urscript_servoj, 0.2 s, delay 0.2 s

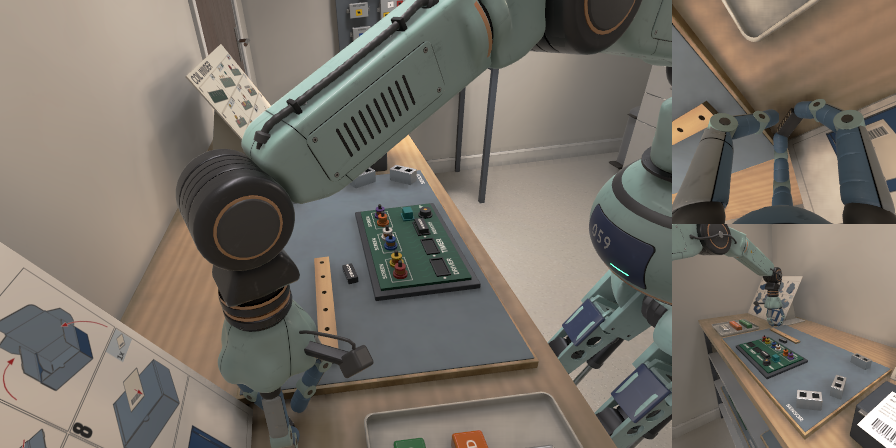R joints -23 62 46 -3 66 -8, 616 272 20, 0 0 -100, 85 53 0, 27, tips 0 -15 143, 23 9 145, -24 8 145. Torso joints 290. Base. Camera 545 551 417, -1 -85 -52, -99 7 -9
servoj([-0.4063, 1.0798, 0.8058, -0.0539, 1.1454, -0.1309])
rq_move(206)
set_thumb([0.000, -0.015, 0.143])
set_index([0.023, 0.009, 0.145])
set_middle([-0.024, 0.008, 0.145])
set_torso([0.290])
set_base([0.000, 0.000, 0.0000])

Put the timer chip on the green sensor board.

servoj([-0.4078, 0.8791, 1.0779, -0.0603, 1.0743, -0.3189])
rq_move(233)
set_thumb([0.000, -0.015, 0.142])
set_index([0.010, 0.007, 0.141])
set_middle([-0.011, 0.006, 0.140])
